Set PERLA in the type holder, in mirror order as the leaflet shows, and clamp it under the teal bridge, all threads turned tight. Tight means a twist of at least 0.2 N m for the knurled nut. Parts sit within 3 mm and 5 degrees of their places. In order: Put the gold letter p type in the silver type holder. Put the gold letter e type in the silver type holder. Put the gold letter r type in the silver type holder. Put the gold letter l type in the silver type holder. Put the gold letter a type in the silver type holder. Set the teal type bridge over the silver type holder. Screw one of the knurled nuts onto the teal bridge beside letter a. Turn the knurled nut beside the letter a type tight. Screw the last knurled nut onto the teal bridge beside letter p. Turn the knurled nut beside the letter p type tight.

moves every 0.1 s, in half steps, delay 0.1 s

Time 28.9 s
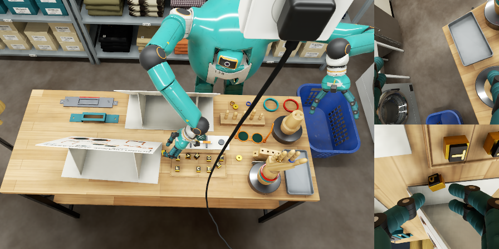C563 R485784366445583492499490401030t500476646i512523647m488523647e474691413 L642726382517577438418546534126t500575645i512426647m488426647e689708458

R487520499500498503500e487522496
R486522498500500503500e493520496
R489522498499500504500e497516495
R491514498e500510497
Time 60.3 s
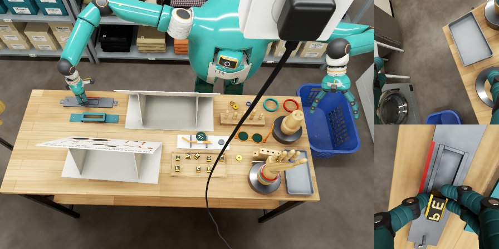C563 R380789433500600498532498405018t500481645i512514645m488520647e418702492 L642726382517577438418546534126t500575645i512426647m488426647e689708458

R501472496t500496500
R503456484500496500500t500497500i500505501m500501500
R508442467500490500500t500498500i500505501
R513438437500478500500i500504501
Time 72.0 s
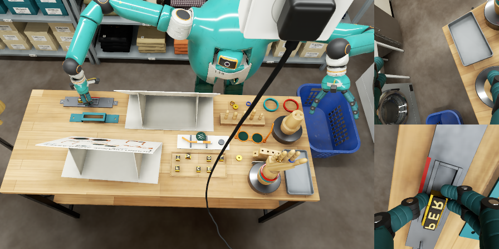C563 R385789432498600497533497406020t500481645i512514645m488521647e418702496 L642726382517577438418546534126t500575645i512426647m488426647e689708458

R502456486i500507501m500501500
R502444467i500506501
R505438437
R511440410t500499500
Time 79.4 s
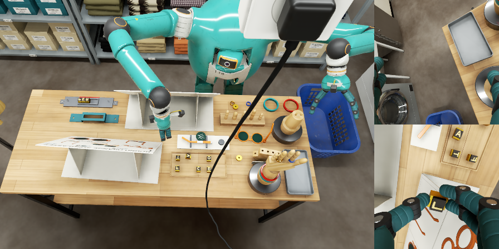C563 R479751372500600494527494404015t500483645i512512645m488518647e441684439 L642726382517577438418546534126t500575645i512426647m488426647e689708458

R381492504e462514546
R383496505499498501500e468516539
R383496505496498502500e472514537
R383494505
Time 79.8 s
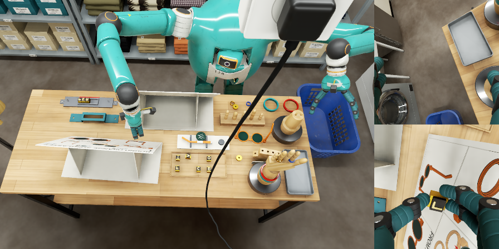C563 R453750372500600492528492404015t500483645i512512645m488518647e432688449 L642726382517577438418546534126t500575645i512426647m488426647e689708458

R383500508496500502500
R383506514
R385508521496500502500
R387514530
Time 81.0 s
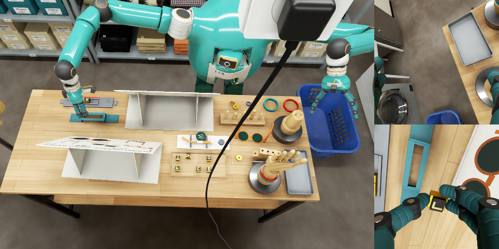C563 R392765404499599484529485406015t500483645i512512645m488518647e418699484 L642726382517577438418546534126t500575645i512426647m488426647e689708458

R498552598497500500500
R499552591499500501500
R502548566
R501548544499500499500
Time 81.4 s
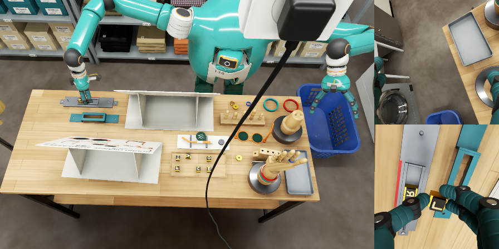C563 R391776426497598482530483406015t500483645i512512645m488518647e419704505 L642726382517577438418546534126t500575645i512426647m488426647e689708458

R500544524
R499532510e500508503
R500518503
R500508500
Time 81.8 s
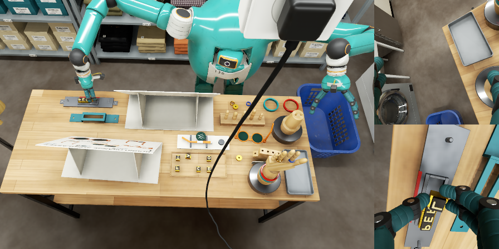C563 R391785432498598481530483406015t500483645i512512645m488518647e420706510 L642726382517577438418546534126t500575645i512426647m488426647e689708458

hold
hold
Rt500504499m500490496
R499500501499498499500
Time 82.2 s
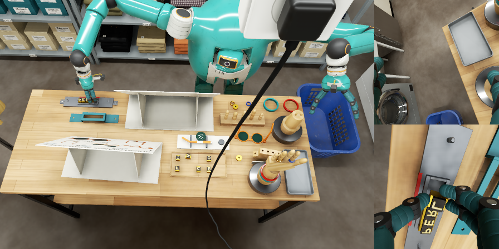C563 R391786432498598481529483406015t500483645i512512645m488518647e420706509 L642726382517577438418546534126t500575645i512426647m488426647e689708458

R495504503496494499500
R492508503493494499500
R495508503493494499500e502496504
R497508503e501490499
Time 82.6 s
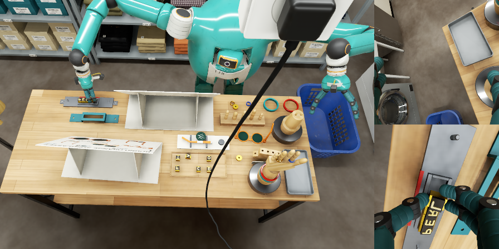C563 R390787433500597478533479408015t500482646i512512645m488517647e420707510 L642726382517577438418546534126t500575645i512426647m488426647e689708458

R499506501500500500500e500492494
R500504503503500500500
R501500501508500500500
R501502499517500499500
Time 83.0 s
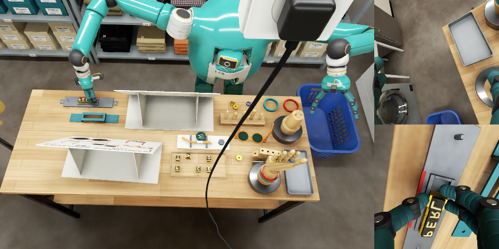C563 R390788433500598478534480408015t500482646i512512645m488517647e420705510 L642726382517577438418546534126t500575645i512426647m488426647e689708458

R500504497521500500500
R498506496521500500500t500505498m500492497
R496504496517500499500
R493502499
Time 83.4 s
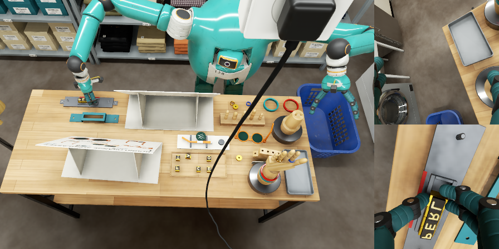C563 R390789433500600493534493406015t500482646i512512645m488517647e419703501 L642726382517577438418546534126t500575645i512426647m488426647e689708458

R494502500
hold
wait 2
R497500500t500502499m500496499
R499498501500500500500t500501500m500500501
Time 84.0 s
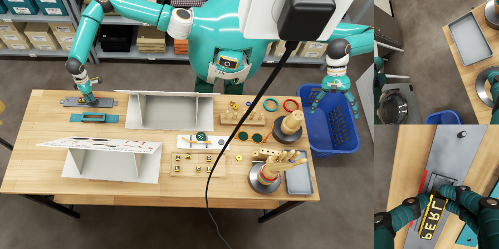C563 R389790433501600495534495406015t500483645i512512645m488518647e418702498 L642726382517577438418546534126t500575645i512426647m488426647e689708458

Rt500498500i500502500m500501500
R499498499t500497500i500503500m500502499
R500488497t500496500i500505500m500503499
R501474496t500495500i500508501m500505500
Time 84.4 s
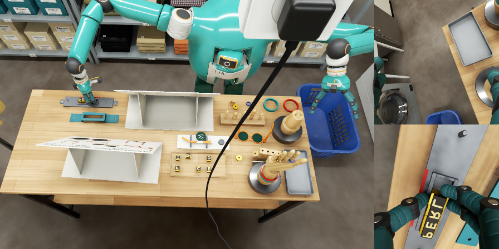C563 R389789433501600495534495406020t500480645i512513645m488520647e418702498 L642726382517577438418546534126t500575645i512426647m488426647e689708458

R502456486500498500500i500507501m500503500
R501444469500494500500i500506501m500501500
R499440441500488500500
R502440416501480501500
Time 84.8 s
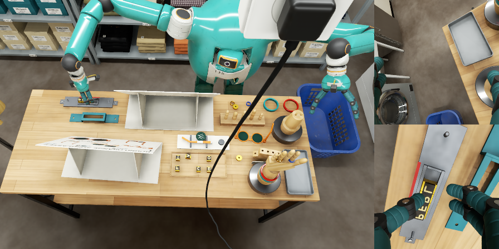C563 R389779428501600495537495407029t500476645i512521646m488523647e418702498 L642726382517577438418546534126t500575645i512426647m488426647e689708458

R507442399501472501500
R509444390501466501500
R517446391501466501500i500501500
R525446394499466501500
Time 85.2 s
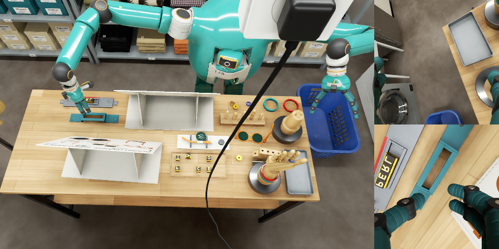C563 R391766405501600496556496417030t500476645i512522646m488523647e418699479 L642726382517577438418546534126t500575645i512426647m488426647e689708458

R541450397499464501500e527484406
R558454405500464503500e531480415
R579458418500464503500e529482435
R593468435501466501500e526484453
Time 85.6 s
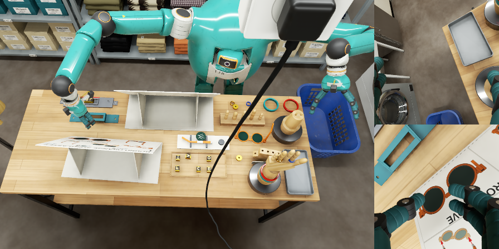C563 R402755383501600496577497436030t500476645i512523646m488523647e424695459 L642726382517577438418546534126t500575645i512426647m488426647e689708458

R606476450501466501500e522482469
R614482465500464500500
R619490478500464500500
R618496485501466501500
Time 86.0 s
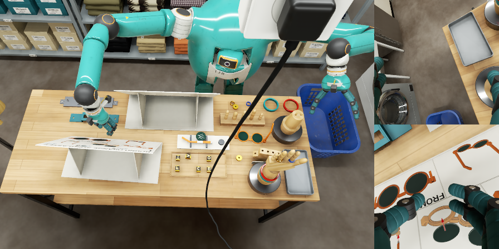C563 R426750374501600498591498459030t500476645i512523646m488523647e429692451 L642726382517577438418546534126t500575645i512426647m488426647e689708458

R623498489501464501500e519484479
R624502493501464499500e521484476
R623504495501466499500e525488469
R622508496501466501500e529490464
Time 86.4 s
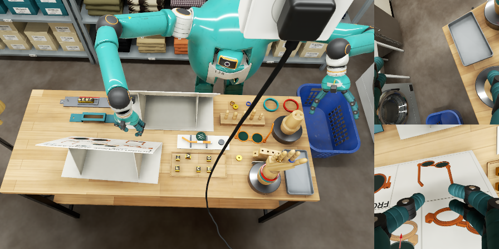C563 R454750372501600499599499485030t500476645i512523646m488523647e433689446 L642726382517577438418546534126t500575645i512426647m488426647e689708458

R620510495501466501500e536492457
R620518492503468500500e544492451
R618526488501476499500
R611538484501484499500
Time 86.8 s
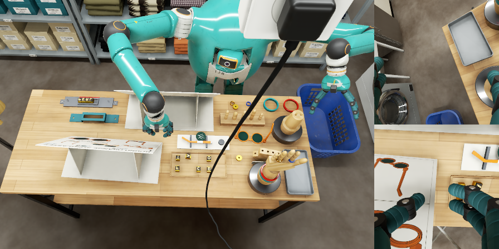C563 R481753371500600500600500510030t500476645i512523646m488523647e441687436 L642726382517577438418546534126t500575645i512426647m488426647e689708458

R597558479501490499500
R581574476e554524446
R560580475
R543576476
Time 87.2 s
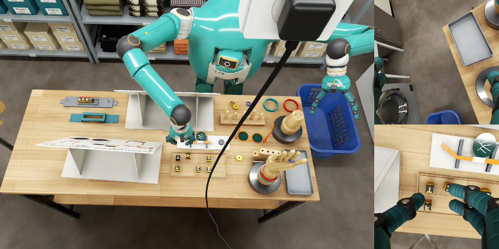C563 R501767366500600501599500516030t500476645i512523646m488523647e454690424 L642726382517577438418546534126t500575645i512426647m488426647e689708458

R529568483
R520554486
R512538492
R505526497
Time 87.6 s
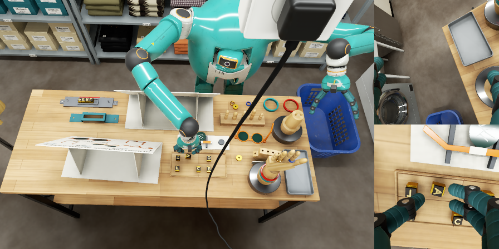C563 R507781363500600501599500516030t500476645i512523646m488523647e460698417 L642726382517577438418546534126t500575645i512426647m488426647e689708458

R500512500
Re503494500
R500500500
hold
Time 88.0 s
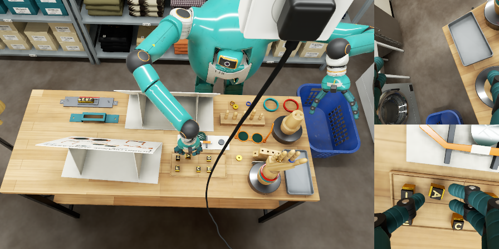C563 R507783362500600501599500515030t500476645i512523646m488523647e461699416 L642726382517577438418546534126t500575645i512426647m488426647e689708458

hold
R500506500
R501514501499500501500
R503522500
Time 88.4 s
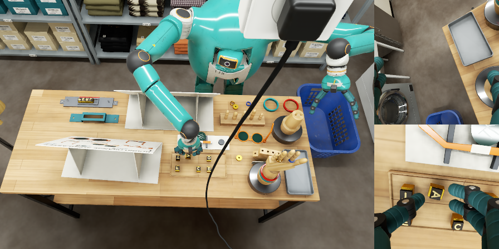C563 R508784362500600501599500515030t500476645i512523646m488523647e461699416 L642726382517577438418546534126t500575645i512426647m488426647e689708458

R501524499
R500524500
R500520500
R500514500
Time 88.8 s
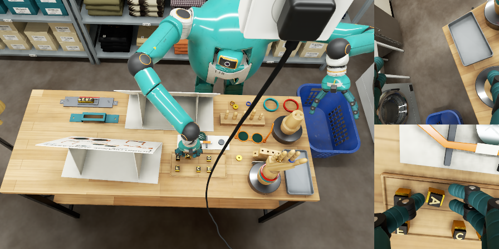C563 R508789362500600500599500515030t500476645i512523646m488523647e462702415 L642726382517577438418546534126t500575645i512426647m488426647e689708458

R500508500
R500504500
hold
hold
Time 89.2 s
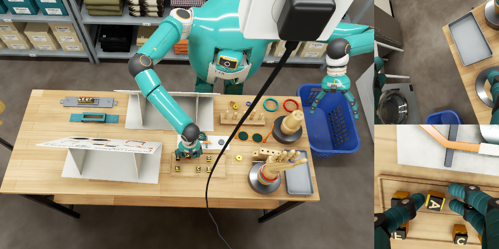C563 R508791362500600500599500515030t500476645i512523646m488523647e462703414 L642726382517577438418546534126t500575645i512426647m488426647e689708458

R497500500t500504500i500497500m500496500
R496502502t500505500i500496500m500495500
Rt500505500m500495500
R499500501t500505500i500496500m500495500
Rt500504500i500496500m500495500
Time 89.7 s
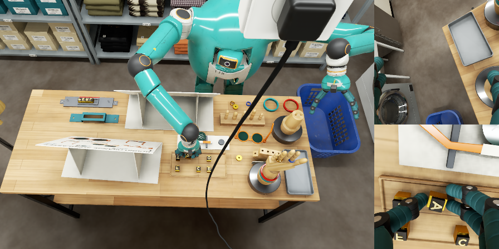C563 R507791363500600500599500516022t500481645i512519646m488519647e462703414 L642726382517577438418546534126t500575645i512426647m488426647e689708458

Rt500499500m500499500
Rt500502499i500501500m500497499
Rt500506498i500499499m500495498
Rt500508497i500498499m500494498
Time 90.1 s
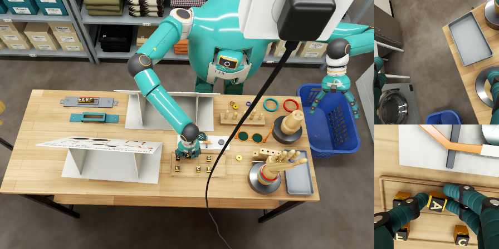C563 R507791363500600500599500516019t500481646i512517646m488518647e462703414 L642726382517577438418546534126t500575645i512426647m488426647e689708458

Ri500497499
Rt500506498m500493498
R500498500
R500486500
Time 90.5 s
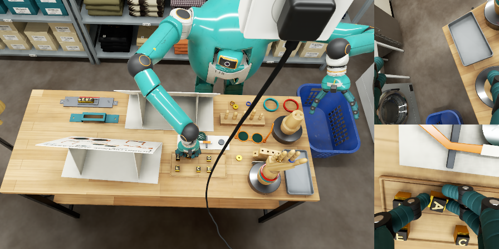C563 R507791363500600500599500515016t500484645i512514645m488519647e462703414 L642726382517577438418546534126t500575645i512426647m488426647e689708458

R497470500
R495448503e491468513
R488428508499502499500e484456521
R473410516497510500500
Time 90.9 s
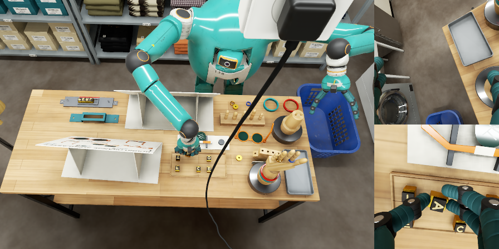C563 R506782363500600500599500515016t500484645i512514645m488519647e461700416 L642726382517577438418546534126t500575645i512426647m488426647e689708458

R456400525497516500500
R439402529499522499500
R425414527499528499500e448462561
R408434522497530500500e447474562
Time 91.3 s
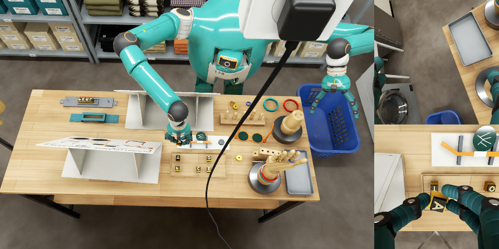C563 R495761368500600497600500501016t500484645i512514645m488519647e451689426 L642726382517577438418546534126t500575645i512426647m488426647e689708458

R395452519497528500500e446486564
R383470514497528500500e447502560
R380478508496530499500e451508558
R379488507496530499500e459510552
